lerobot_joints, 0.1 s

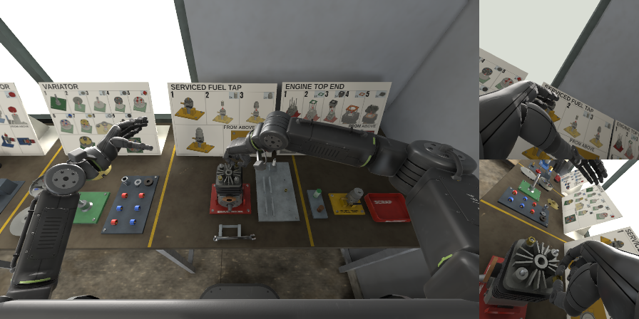R joints 68 33 -84 104 67 -52 7, 479 8 185, 0 0 -100, 42 91 0, 0, tips 13 32 91, 17 49 92, 6 37 59, -8 34 53, -17 34 48. L joints -7 34 14 116 85 -37 31, 504 255 299, 38 -90 -22, -92 -35 -17, 81, tips 13 10 103, 18 -89 104, 3 -89 105, -11 -90 102, -24 -88 86. Torso joints 814. Base. Head 0 53. Camera 128 1 676, 60 0 -80, 0 -100 0
{"right_j1.pos": 68.4, "right_j2.pos": 32.7, "right_j3.pos": -83.7, "right_j4.pos": 104.5, "right_j5.pos": 66.5, "right_j6.pos": -52.3, "right_j7.pos": 7.2, "right_grip.pos": 0, "right_thumb_x.pos": 12.7, "right_thumb_y.pos": 31.6, "right_thumb_z.pos": 90.7, "right_index_x.pos": 17.4, "right_index_y.pos": 49.2, "right_index_z.pos": 92.1, "right_middle_x.pos": 5.6, "right_middle_y.pos": 37.4, "right_middle_z.pos": 58.6, "right_ring_x.pos": -8.4, "right_ring_y.pos": 33.9, "right_ring_z.pos": 52.8, "right_little_x.pos": -17.4, "right_little_y.pos": 33.8, "right_little_z.pos": 47.7, "left_j1.pos": -6.8, "left_j2.pos": 33.6, "left_j3.pos": 13.7, "left_j4.pos": 116.4, "left_j5.pos": 84.7, "left_j6.pos": -37.1, "left_j7.pos": 31.4, "left_grip.pos": 100, "left_thumb_x.pos": 12.6, "left_thumb_y.pos": 10.3, "left_thumb_z.pos": 103.3, "left_index_x.pos": 17.8, "left_index_y.pos": -89.0, "left_index_z.pos": 104.3, "left_middle_x.pos": 3.3, "left_middle_y.pos": -89.5, "left_middle_z.pos": 105.3, "left_ring_x.pos": -10.6, "left_ring_y.pos": -90.1, "left_ring_z.pos": 102.1, "left_little_x.pos": -23.6, "left_little_y.pos": -87.9, "left_little_z.pos": 85.7, "t1.pos": 814.4, "forward.pos": 0.0, "left.pos": 0.0, "turn_left.pos": 0.0, "pan.pos": -0.1, "tilt.pos": 52.8}

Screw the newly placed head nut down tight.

{"right_j1.pos": 68.3, "right_j2.pos": 32.8, "right_j3.pos": -83.8, "right_j4.pos": 104.5, "right_j5.pos": 66.5, "right_j6.pos": -52.3, "right_j7.pos": 7.2, "right_grip.pos": 0, "right_thumb_x.pos": 18.0, "right_thumb_y.pos": 39.7, "right_thumb_z.pos": 86.6, "right_index_x.pos": 17.9, "right_index_y.pos": 41.0, "right_index_z.pos": 87.8, "right_middle_x.pos": 5.6, "right_middle_y.pos": 37.4, "right_middle_z.pos": 57.9, "right_ring_x.pos": -8.4, "right_ring_y.pos": 33.8, "right_ring_z.pos": 52.7, "right_little_x.pos": -17.0, "right_little_y.pos": 33.8, "right_little_z.pos": 47.9, "left_j1.pos": -6.8, "left_j2.pos": 33.6, "left_j3.pos": 13.7, "left_j4.pos": 116.4, "left_j5.pos": 84.7, "left_j6.pos": -37.1, "left_j7.pos": 31.5, "left_grip.pos": 100, "left_thumb_x.pos": 12.6, "left_thumb_y.pos": 10.3, "left_thumb_z.pos": 103.3, "left_index_x.pos": 17.8, "left_index_y.pos": -89.0, "left_index_z.pos": 104.3, "left_middle_x.pos": 3.3, "left_middle_y.pos": -89.5, "left_middle_z.pos": 105.3, "left_ring_x.pos": -10.6, "left_ring_y.pos": -90.1, "left_ring_z.pos": 102.1, "left_little_x.pos": -23.6, "left_little_y.pos": -87.9, "left_little_z.pos": 85.7, "t1.pos": 814.3, "forward.pos": 0.0, "left.pos": 0.0, "turn_left.pos": 0.0, "pan.pos": -0.1, "tilt.pos": 52.8}
